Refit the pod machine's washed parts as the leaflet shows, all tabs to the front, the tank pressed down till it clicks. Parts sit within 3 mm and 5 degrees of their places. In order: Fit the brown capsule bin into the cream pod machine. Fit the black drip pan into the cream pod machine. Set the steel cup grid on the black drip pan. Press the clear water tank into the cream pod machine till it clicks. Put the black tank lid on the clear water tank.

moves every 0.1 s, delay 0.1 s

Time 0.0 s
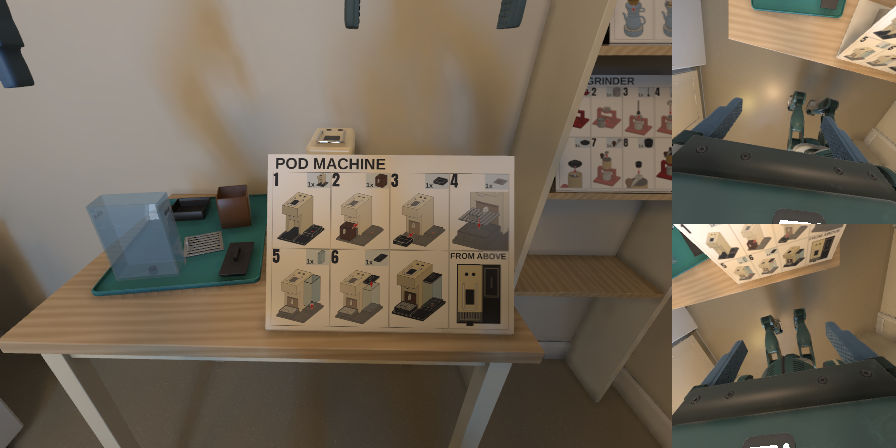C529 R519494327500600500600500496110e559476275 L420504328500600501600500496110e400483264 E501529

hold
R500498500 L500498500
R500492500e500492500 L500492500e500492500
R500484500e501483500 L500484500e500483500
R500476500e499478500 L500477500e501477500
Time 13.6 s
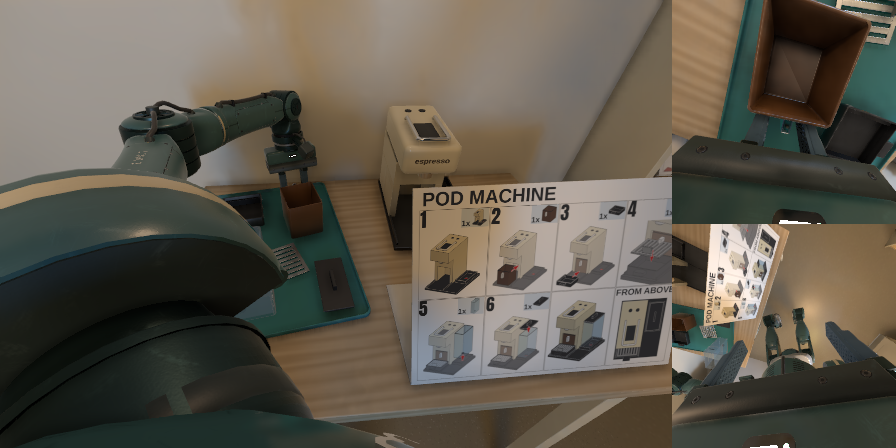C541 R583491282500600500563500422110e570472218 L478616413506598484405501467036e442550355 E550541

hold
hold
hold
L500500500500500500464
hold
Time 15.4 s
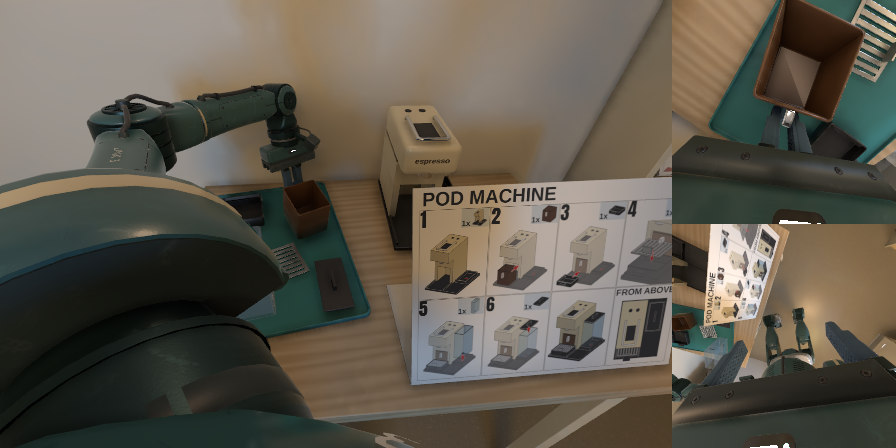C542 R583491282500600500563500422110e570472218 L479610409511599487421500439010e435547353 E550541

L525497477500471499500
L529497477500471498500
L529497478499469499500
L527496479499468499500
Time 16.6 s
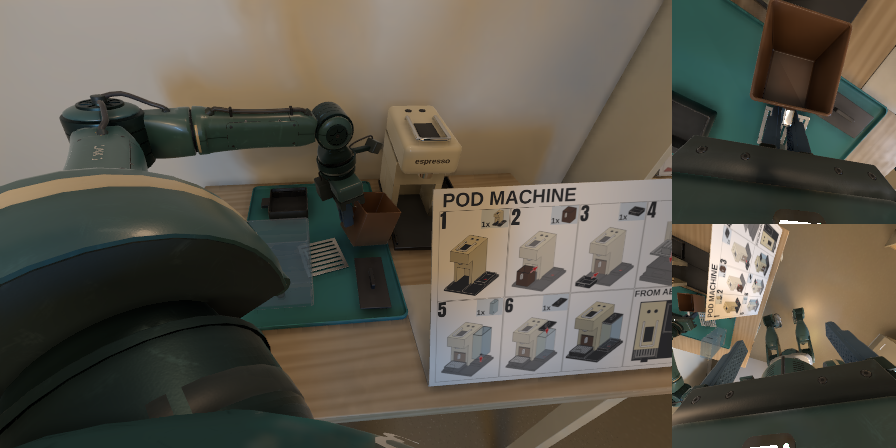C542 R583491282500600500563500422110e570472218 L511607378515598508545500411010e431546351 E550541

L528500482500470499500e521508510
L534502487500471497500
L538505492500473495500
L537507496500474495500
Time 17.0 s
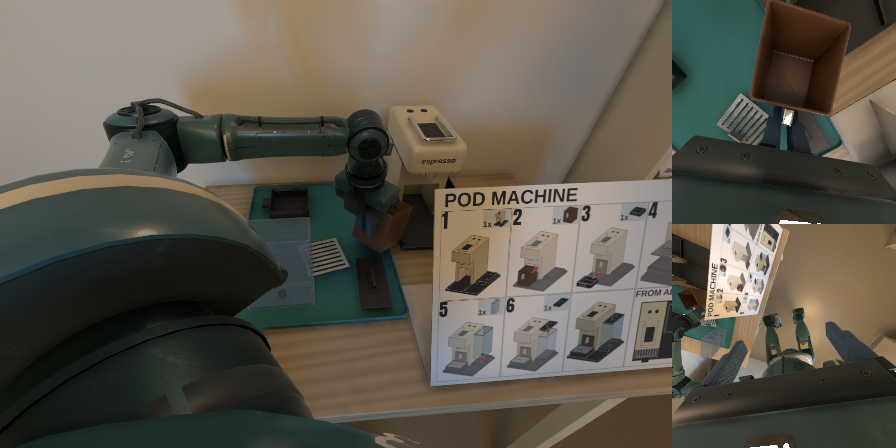C541 R583491282500600500563500422110e570472218 L521606372508599514579502439010e442550355 E550541

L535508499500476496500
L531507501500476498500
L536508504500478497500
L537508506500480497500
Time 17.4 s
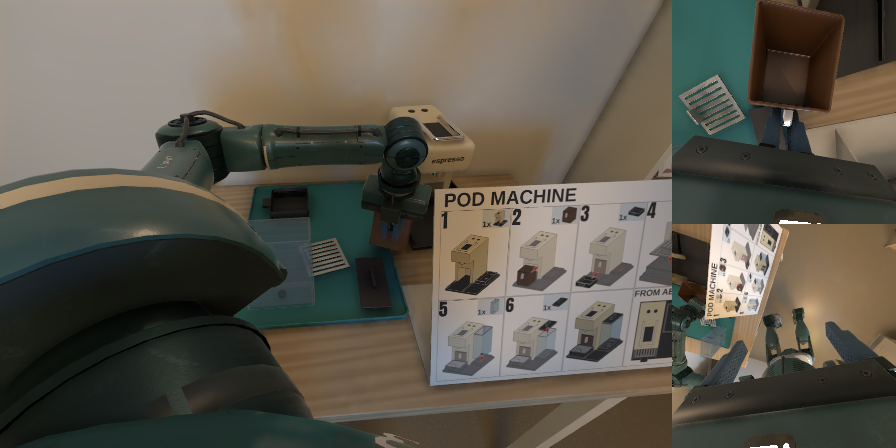C541 R583491282500600500563500422110e570472218 L533608371504599516596501472012e456555358 E550541

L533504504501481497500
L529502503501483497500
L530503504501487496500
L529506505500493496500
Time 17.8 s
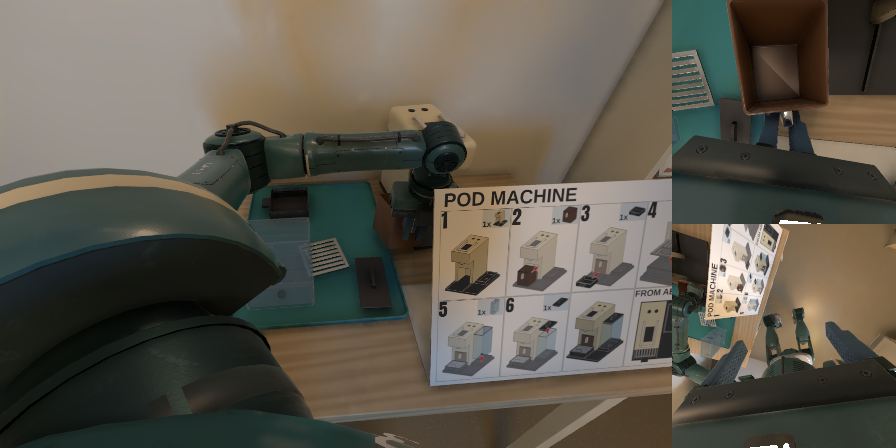C541 R583490282500600500563500422110e571472218 L542609372498599517600503497015e467558358 E550541

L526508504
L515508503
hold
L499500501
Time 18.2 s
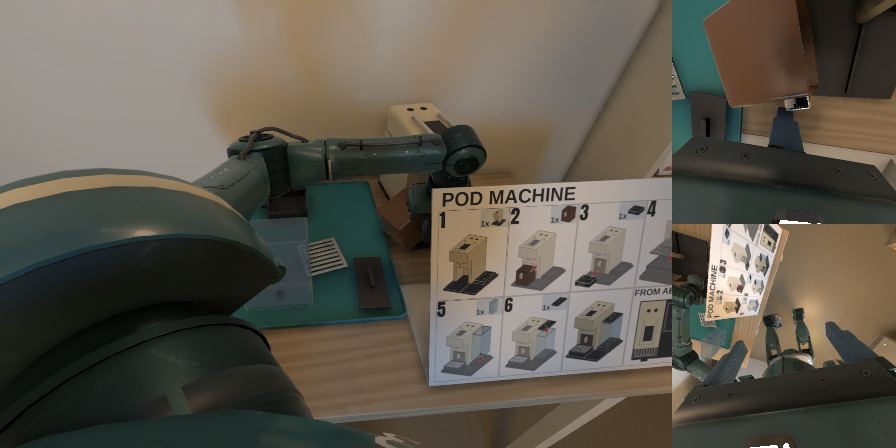C542 R583491282500600500563500422110e570472218 L549611373501599517600499501000e474560357 E550541

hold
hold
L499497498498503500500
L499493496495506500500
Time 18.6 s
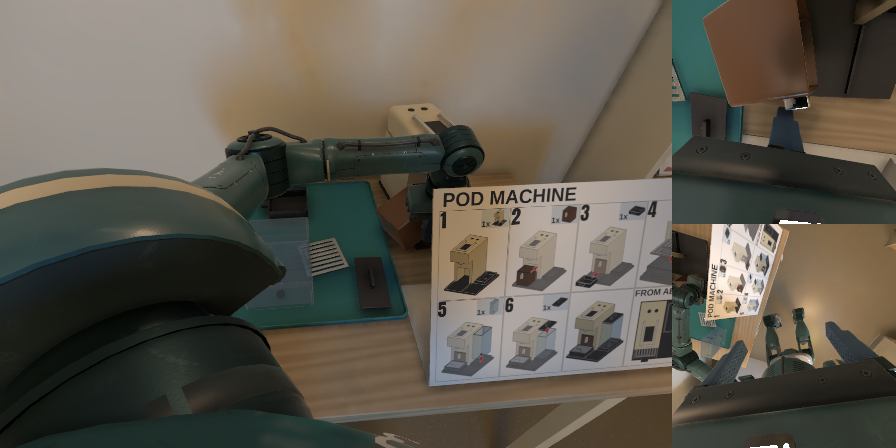C542 R583491282500600500563500422110e570472218 L549610373501599516600499499000e473560357 E550541

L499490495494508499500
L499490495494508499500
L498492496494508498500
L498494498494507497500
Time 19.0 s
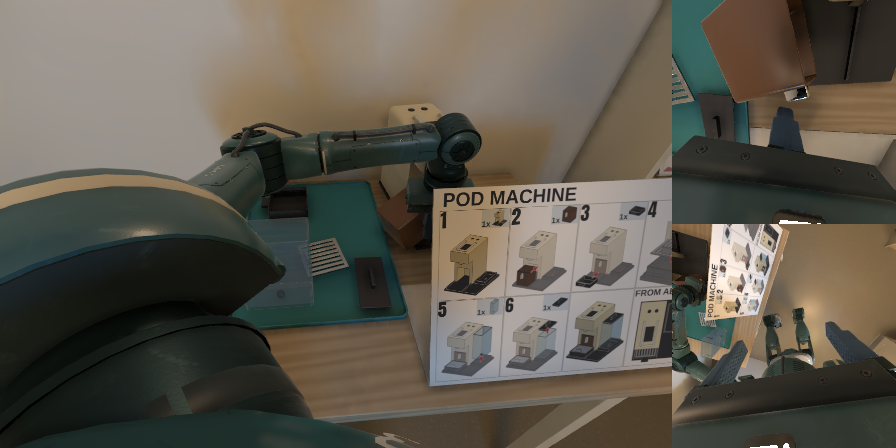C541 R583491282500600500563500422110e570472218 L548607371504600509599497489000e472559358 E550541

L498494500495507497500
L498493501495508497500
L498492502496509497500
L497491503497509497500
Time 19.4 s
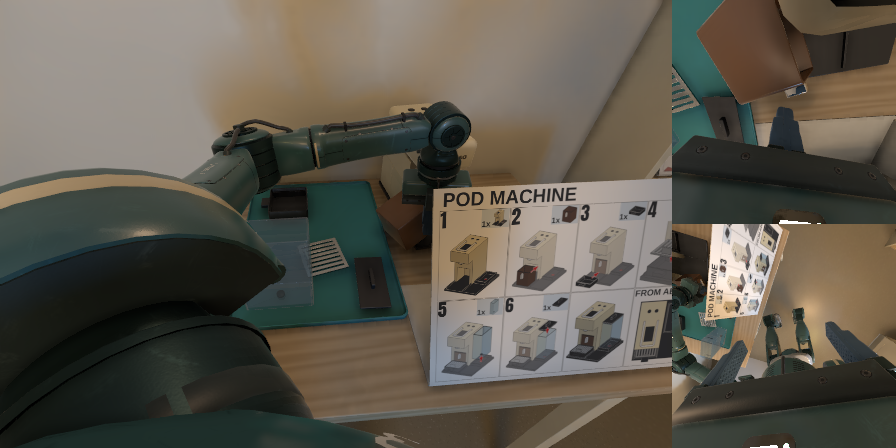C541 R583491282500600500563500422110e570472218 L547604371508600500597492479000e469558358 E550541

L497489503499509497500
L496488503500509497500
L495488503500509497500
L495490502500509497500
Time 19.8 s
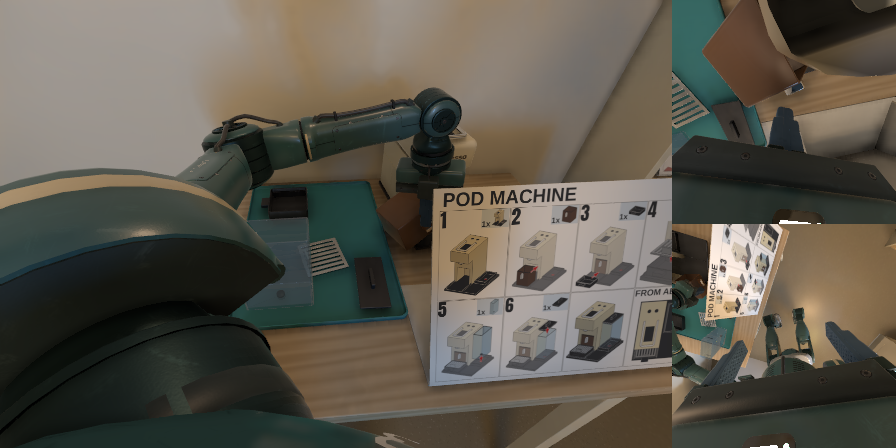C541 R583491282500600500563500422110e570472218 L546599372513599497593487465000e466556359 E550541

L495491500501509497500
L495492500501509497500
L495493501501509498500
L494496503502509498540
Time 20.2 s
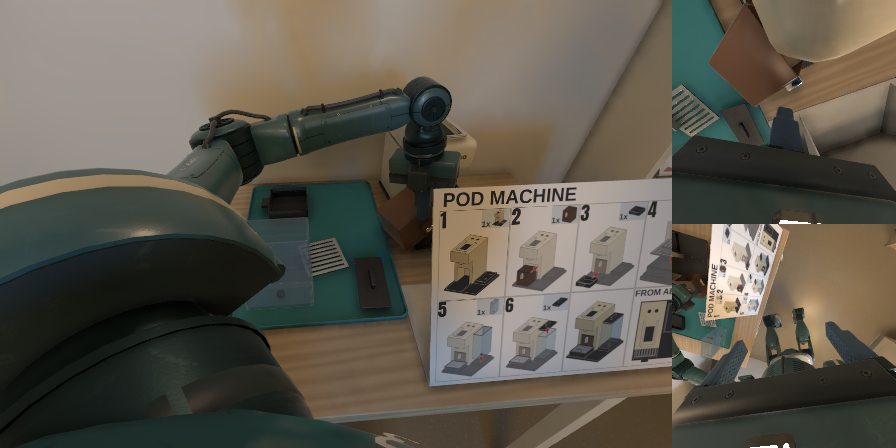C541 R583491282500600500563500422110e570472218 L544596372516599496587484454000e463555359 E550541

L494498505503509498540
L493500507503509497540
L493501509503509498540
L493502509503509498540
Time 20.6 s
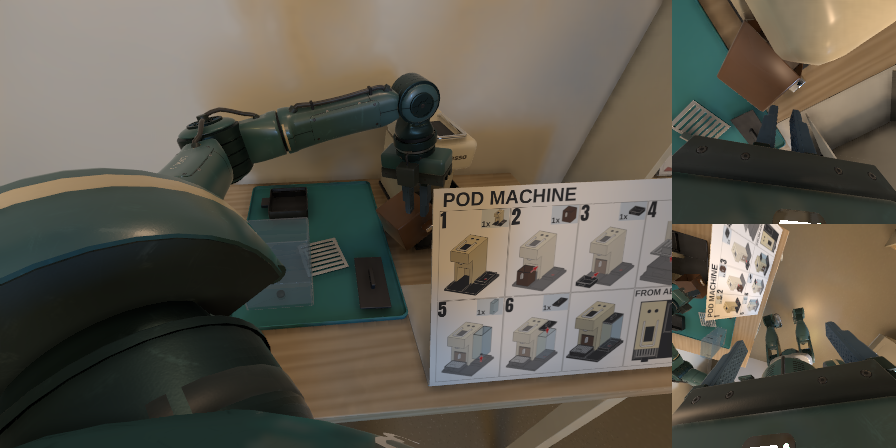C541 R583491282500600500563500422110e570472218 L541595375519598498580483442023e459554358 E550541

L494501508503509498540
L494500508503509498540
L494500507503509498540
L493500508503509498540
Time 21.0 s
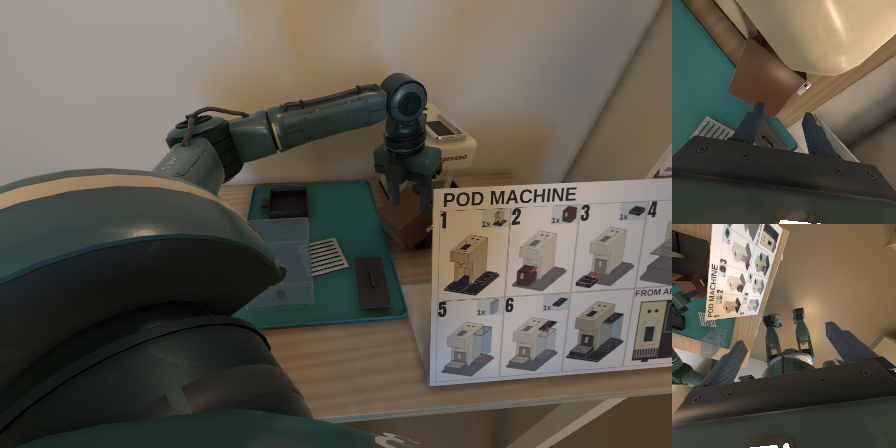C541 R583491282500600500563500422110e570472218 L538595378522598500570484430063e455554358 E550541

L493499510503509498540
L493498511502509498538
L492499512502509498500
L492500511503509498500
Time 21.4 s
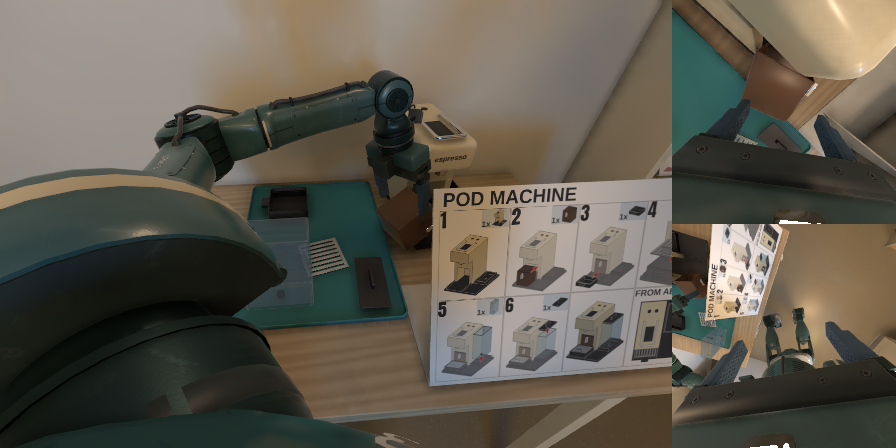C541 R583491282500600500563500422110e570472218 L536595382525597500560484422095e452553357 E550541

L494502510503509498500
L496503508503509498500
L498504505502509499500
L500504502502508499500
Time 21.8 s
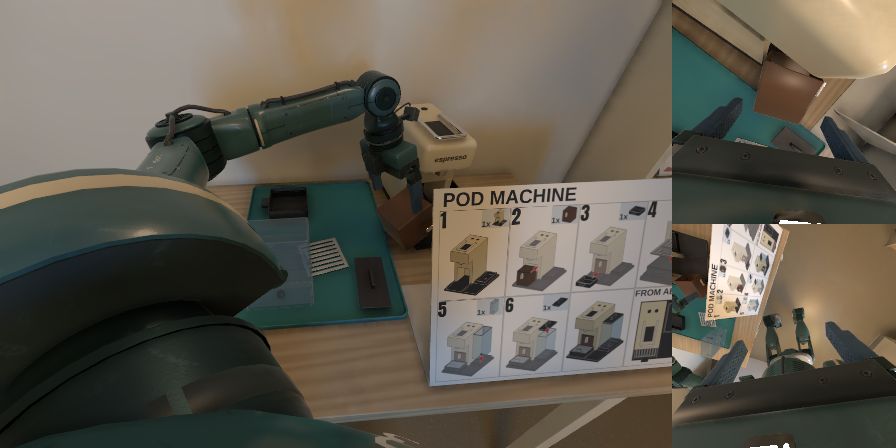C542 R583491282500600500563500422110e570472218 L533596386527596500548486413110e449553357 E550541

hold
hold
hold
L500500501
hold
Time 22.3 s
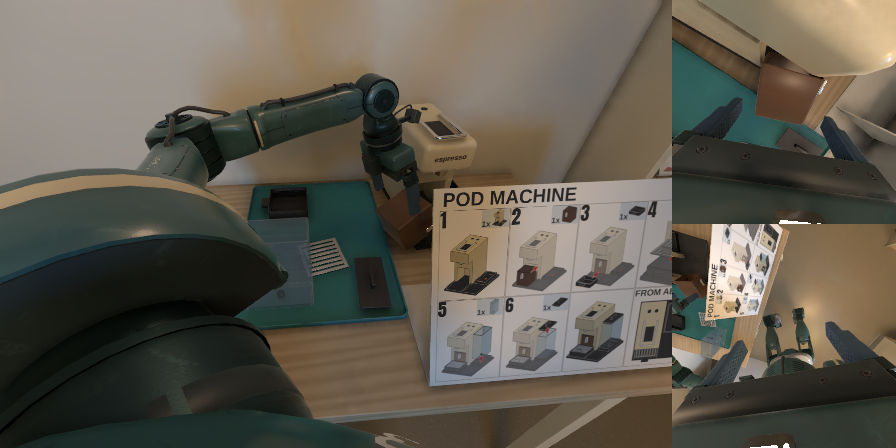C541 R583491282500600500563500422110e570472218 L533597386528596500544487411110e449553357 E550541

L500500500
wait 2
L502509499501501499500
L504518498502502499500
L506524498e502504500
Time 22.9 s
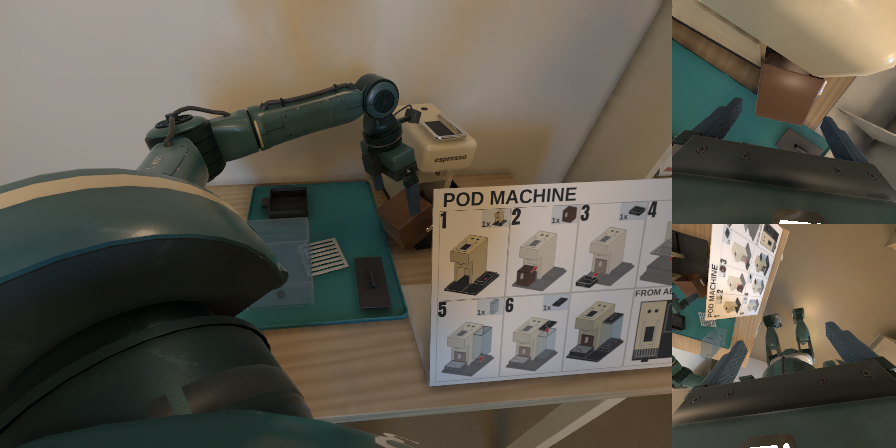C541 R583491282500600500563500422110e570472218 L534598386529596500544487411110e449553357 E550541

L507525499501501500500
L507522500
L506520500
L505515500
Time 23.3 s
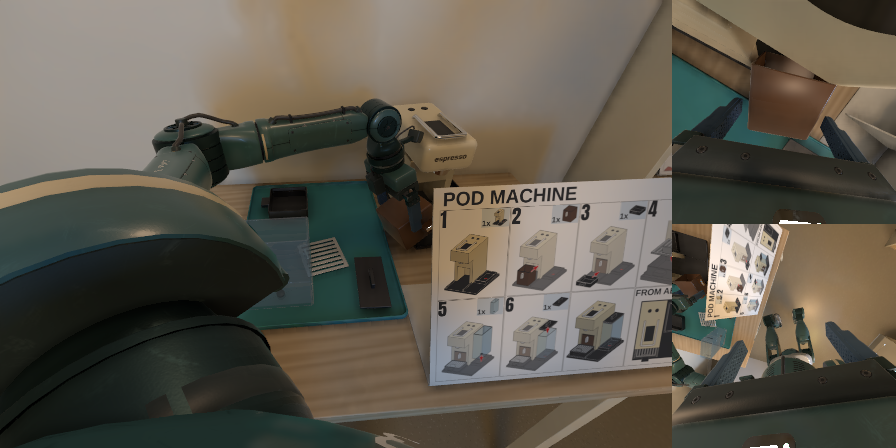C541 R583490282500600500563500422110e570472218 L536607386529596501542489410110e451556357 E550541

L503511500
L501505501
hold
hold
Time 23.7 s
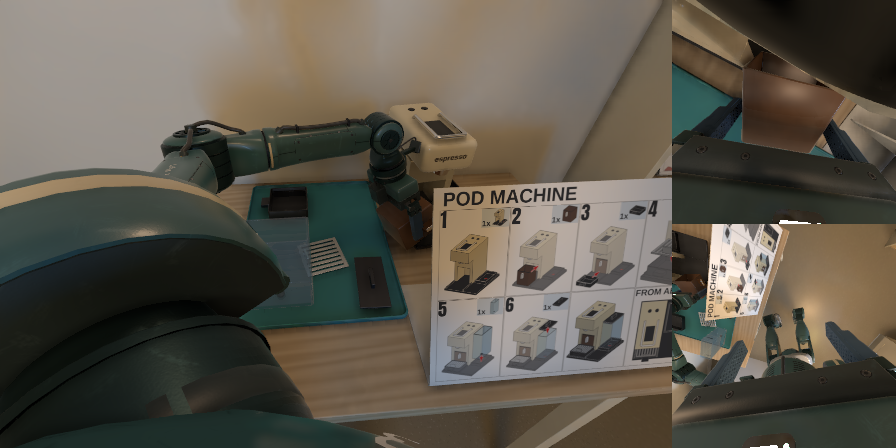C542 R583490282500600500563500422110e570472218 L538612386529596501542489410110e452558357 E550541

L500500500500500499464
hold
L500500500500500500500
hold
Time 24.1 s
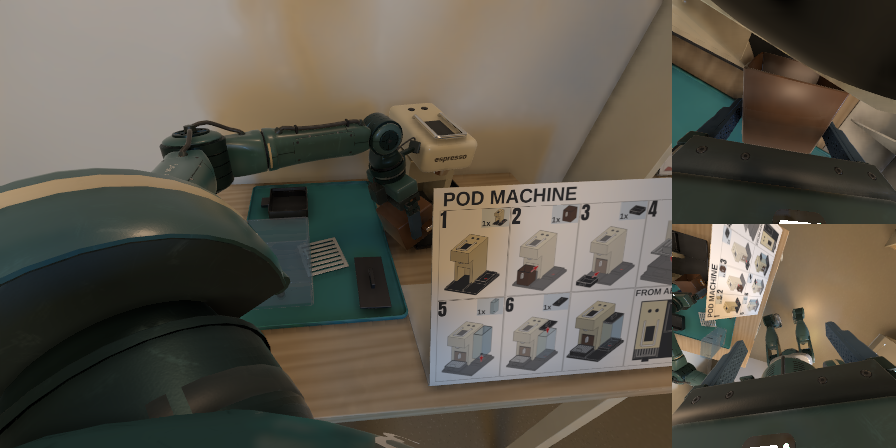C541 R583490282500600500563500422110e570472218 L538612386530595501542488410099e452558357 E550541

hold
hold
hold
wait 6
L499491497
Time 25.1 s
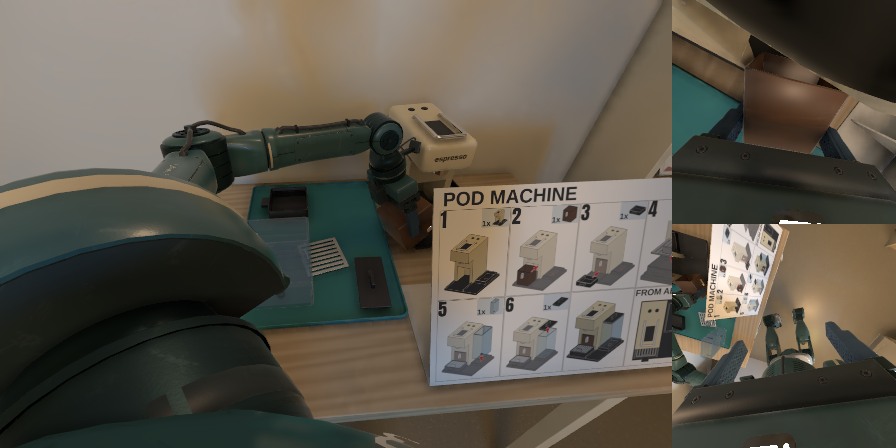C541 R583490282500600500563500422110e570472218 L538612386529596501542488410088e452558357 E550541

L498483495
L496479494499502496500
L493482492497504493500
L487488491497504491500
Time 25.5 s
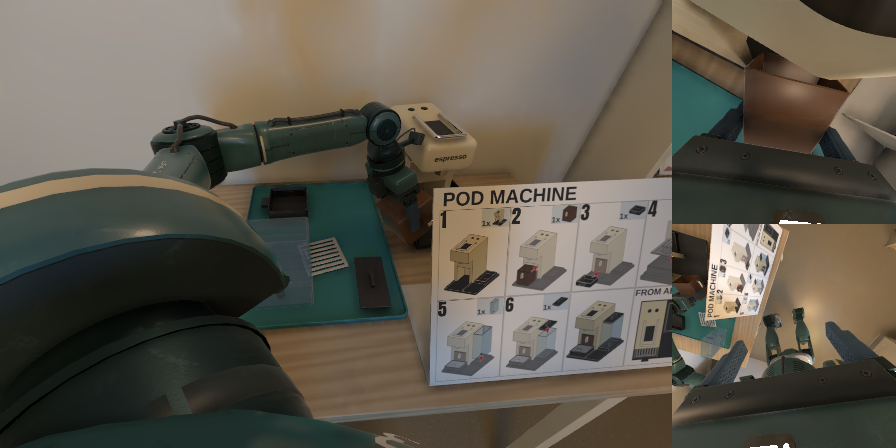C541 R583490282500600500563500422110e570472218 L536605383534594499539485409088e448555356 E550541

L482494491499504490500
L476499496501504489500
L472501503503504487500
L474502516507504485500
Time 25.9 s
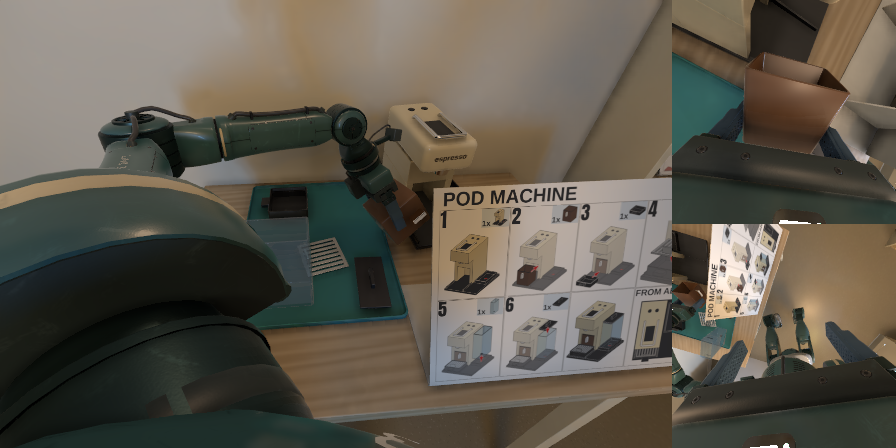C541 R583490282500600500563500422110e570472218 L528604381546589497532480407088e437551353 E550541

L479502528510504484500
L485504538513503482500
L488506543515502481500
L489508541514500484500
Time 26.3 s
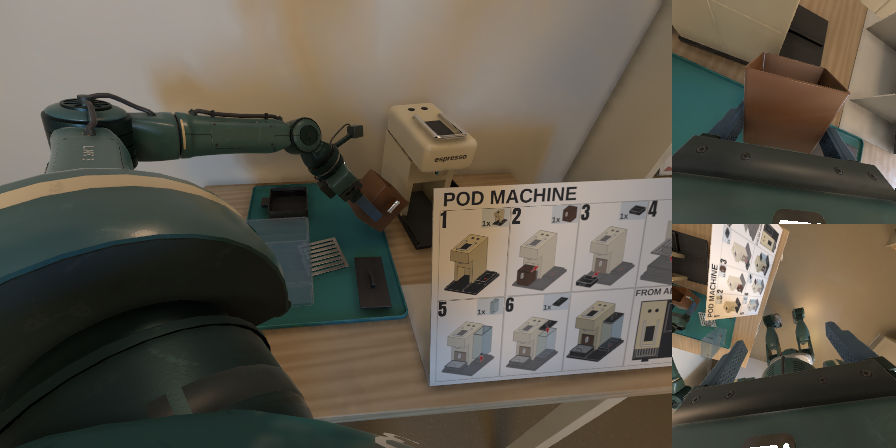C541 R583490282500600500563500422110e570472218 L521605394567574506523487403088e426544348 E550541

L490509534512498489500
L493510522509498492500
L496511512506499494500
L498507505504500496500
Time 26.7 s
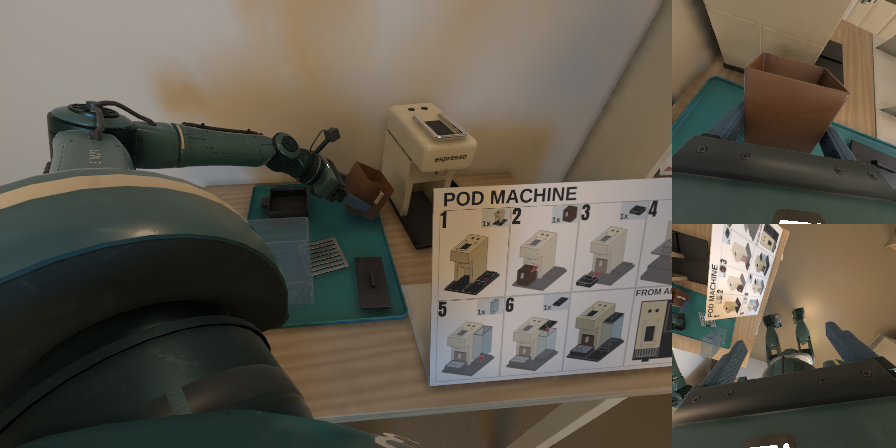C541 R583490282500600500563500422110e570472218 L517610407578560518523499403088e426547348 E550541

L499502502
hold
hold
hold
hold
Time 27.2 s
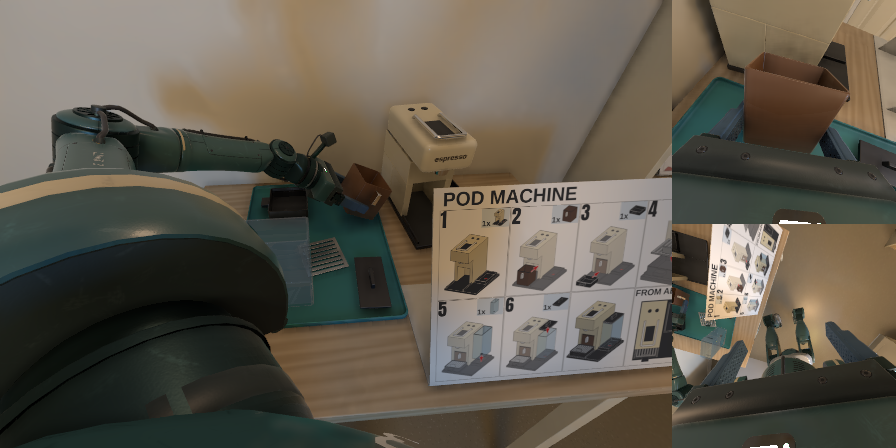C542 R583490282500600500563500422110e570472218 L517611407579558519523500403088e426547348 E550541

hold
L500504499500499500500
L500507499499499500508
L500509499
L500507500
L498506499
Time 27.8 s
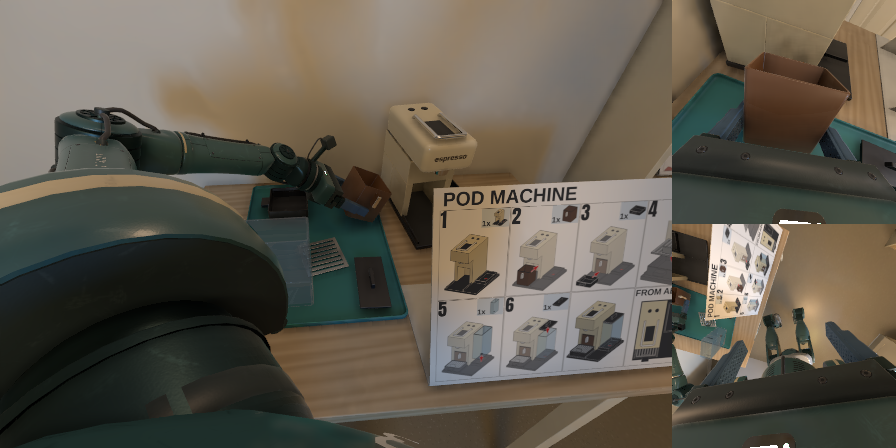C542 R583490282500600500563500422110e570472218 L517613407579559519524499403088e427548348 E550541

L495505499
L493507498
L493507498
L493508498
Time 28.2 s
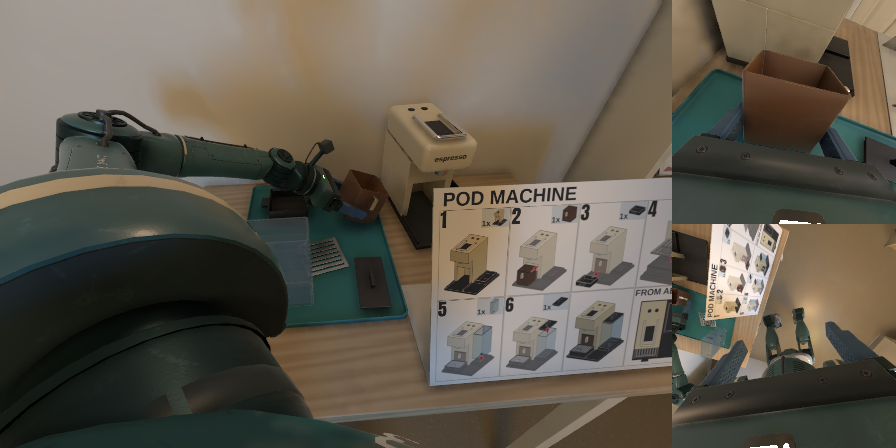C541 R583490282500600500563500422110e570472218 L515615407579558520524500403088e426548348 E550541

L493508498
L494509498
L495508498
L495509498
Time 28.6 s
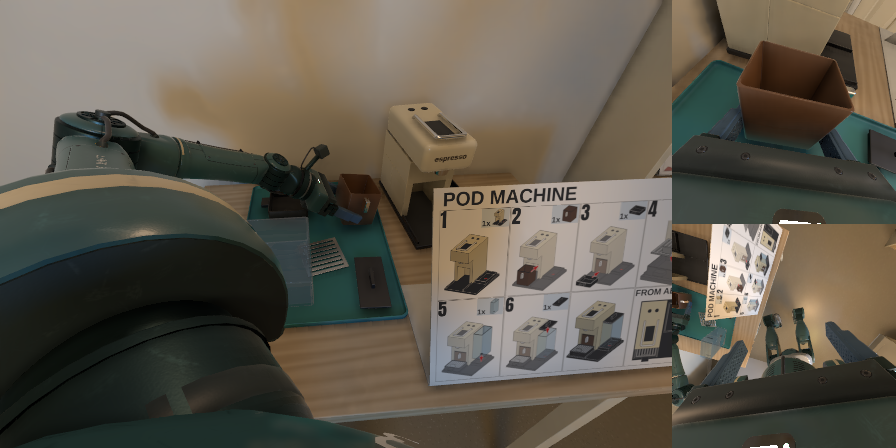C541 R583490282500600500563500422110e570472218 L513617406579558519524500403088e426548347 E550541

L496508498
L497506499
hold
hold
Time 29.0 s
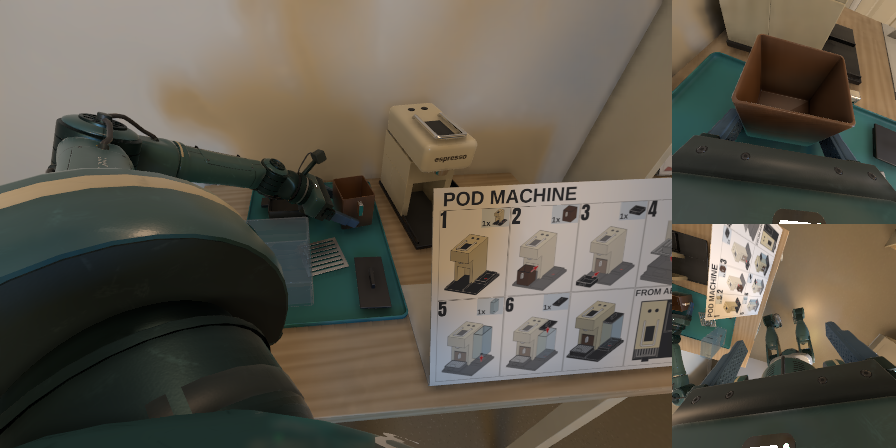C541 R583490282500600500563500422110e570472218 L511620406579558520524500403088e426549347 E550541

L500502499500500501522
hold
hold
hold
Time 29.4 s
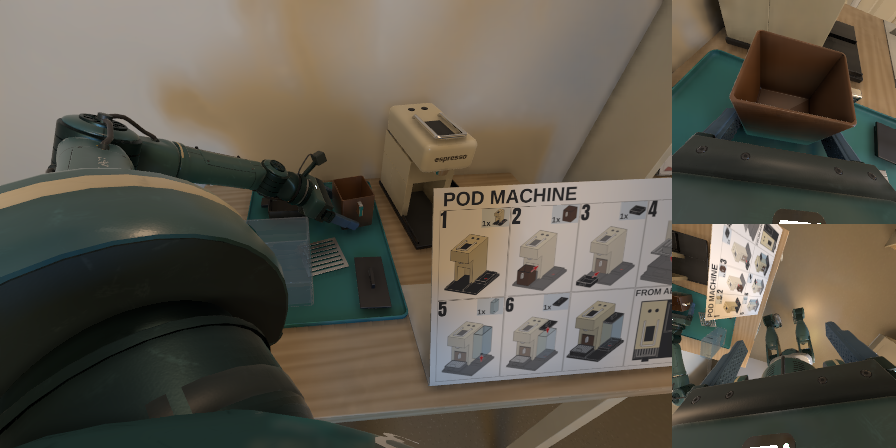C542 R583490282500600500563500422110e570472218 L511621406579559520524500403099e426549347 E550541

hold
hold
hold
hold
L498496500498500505500
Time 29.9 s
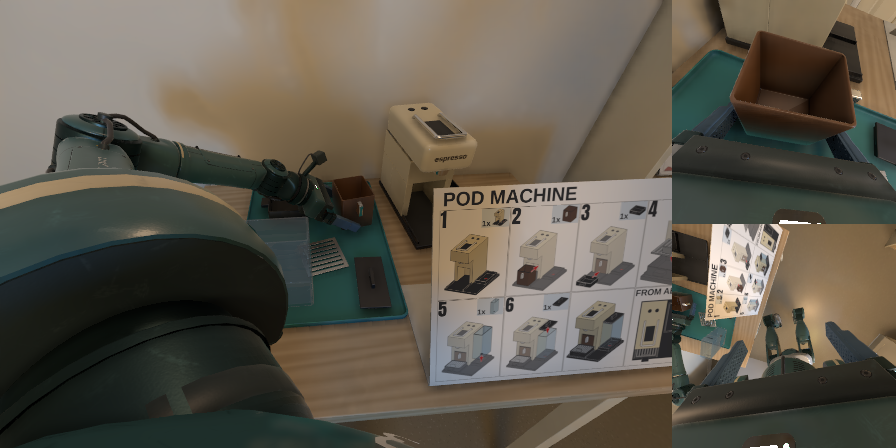C541 R583490282500600500563500422110e570472218 L511621406579559520524500403110e426549347 E550541

L496493500497500510500
L494490499496500513500
L491491498496500515500
L488489498496499514500
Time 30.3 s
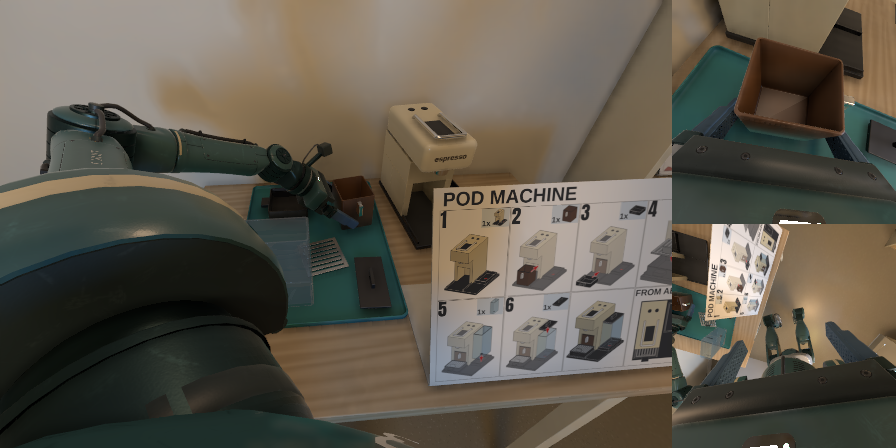C541 R583490282500600500563500422110e570472218 L510617405569570517524499403110e425546347 E550541

L484487496496497512500
L480483493497495509500
L477480491497492505500
L477479488496488504500
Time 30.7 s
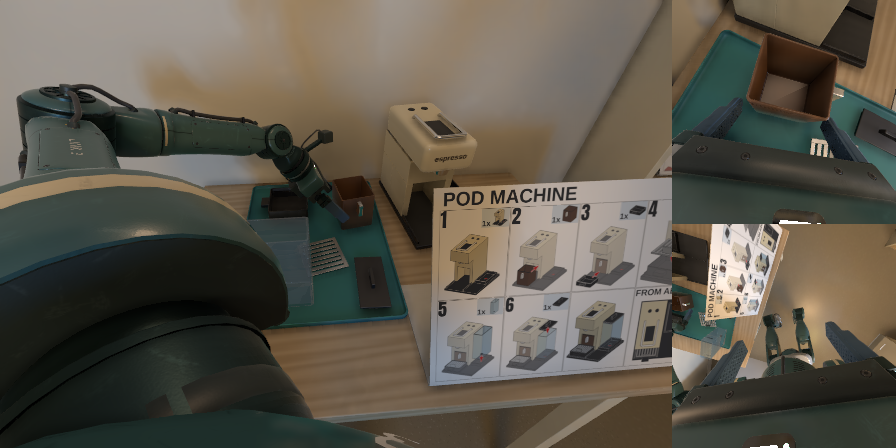C542 R583490282500600500563500422110e570472218 L502611403556581517529499404110e422540346 E550541

L483481485495484504500
L498487486494482504500
L512492489493480503500
L518489494492477502500
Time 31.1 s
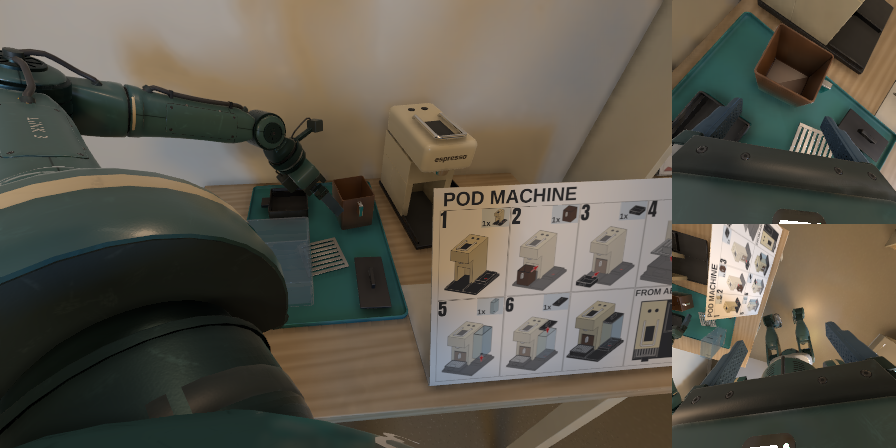C541 R583490282500600500563500422110e570472218 L498605398547585523551495414110e418530341 E550541

L516483497493474502500
L513482497493473502500
L512486495494473502500
L512490495494473503500
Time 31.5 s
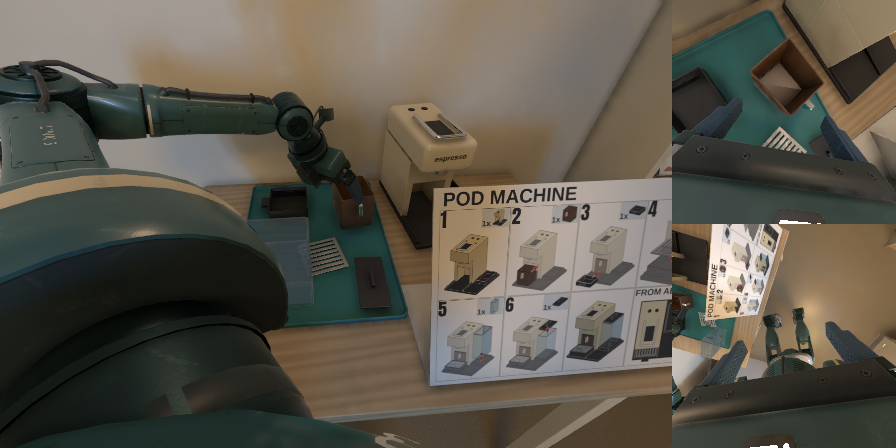C541 R583490282500600500563500422110e570472218 L504598396535589529579489439110e420534344 E550541

L512492495495473503500
L513494494495473503500e523526515
L515494493495472504460
L517495492496472504460
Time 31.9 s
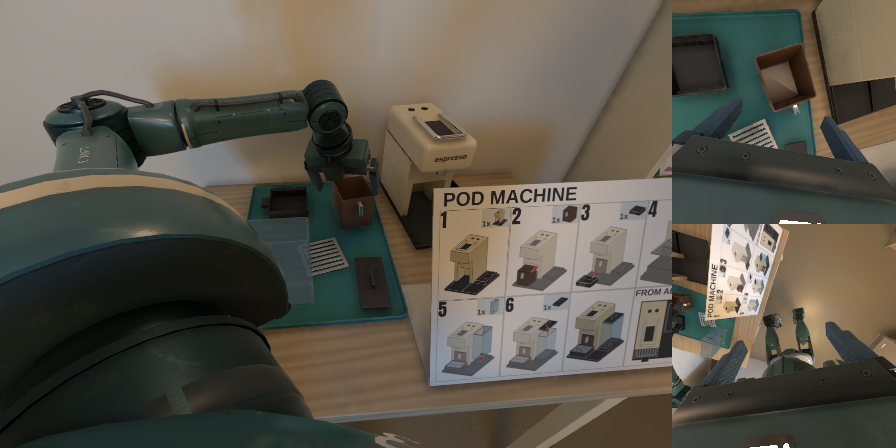C541 R583491282500600500563500422110e570472218 L510595393516593533597491480107e431547350 E550541

L516498491496473505460
L512501492497476505460
L507503495498480505460
L504504497499485504460
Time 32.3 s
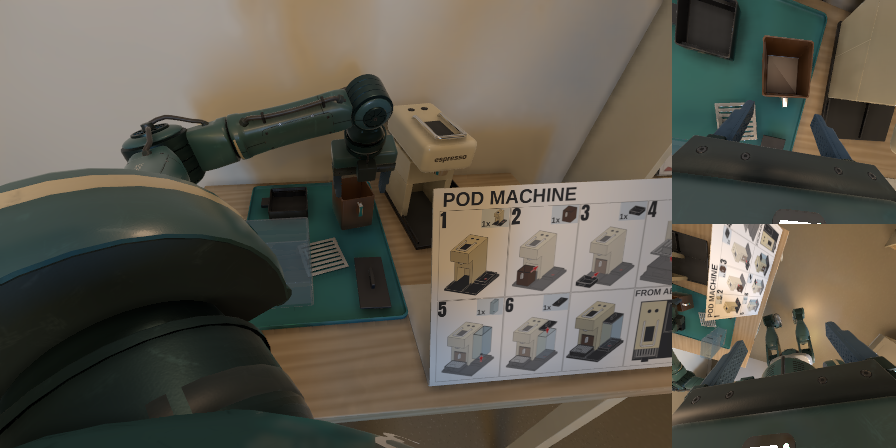C541 R583491282500600500563500422110e570472218 L515594390500595531599496512075e442555354 E550541

L502504499499490503465
hold
hold
L499500499500500500500
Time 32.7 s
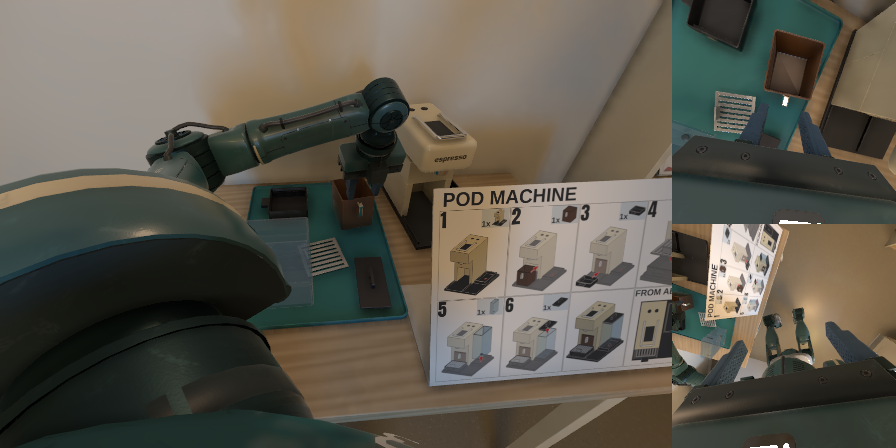C542 R583491282500600500563500422110e570472218 L516595390493595530597500524035e448558355 E550541

hold
hold
hold
Le497492501
Le498484503
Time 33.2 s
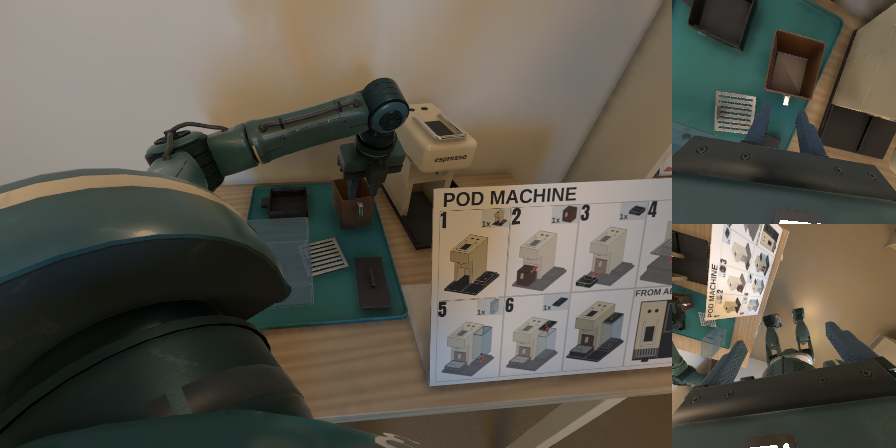C541 R583491282500600500563500422110e570472218 L516595389493595530597500524036e448557356 E550541

L501500501e497482503
Le497485502
Le498484502
Le497486501
